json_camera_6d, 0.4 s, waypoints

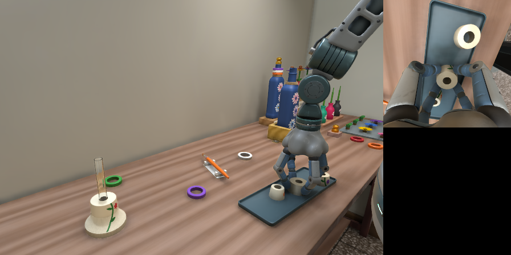R 298 152 671, 0 95 30, 8 30 -95, 45, tips 0 -32 158, 32 0 157, 0 33 158, -33 0 158. Base. Camera 379, 0 -95 -30
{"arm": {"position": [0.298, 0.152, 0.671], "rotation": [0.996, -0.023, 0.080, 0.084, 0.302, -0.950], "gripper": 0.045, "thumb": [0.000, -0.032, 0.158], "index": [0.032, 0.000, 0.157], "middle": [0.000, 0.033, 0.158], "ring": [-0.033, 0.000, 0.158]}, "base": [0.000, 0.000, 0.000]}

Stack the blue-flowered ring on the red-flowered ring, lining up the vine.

{"arm": {"position": [0.298, 0.144, 0.669], "rotation": [0.996, -0.023, 0.081, 0.084, 0.302, -0.950], "gripper": 0.028, "thumb": [0.000, -0.018, 0.153], "index": [0.014, 0.000, 0.151], "middle": [0.000, 0.012, 0.150], "ring": [-0.014, 0.000, 0.150]}, "base": [0.000, 0.000, 0.000]}
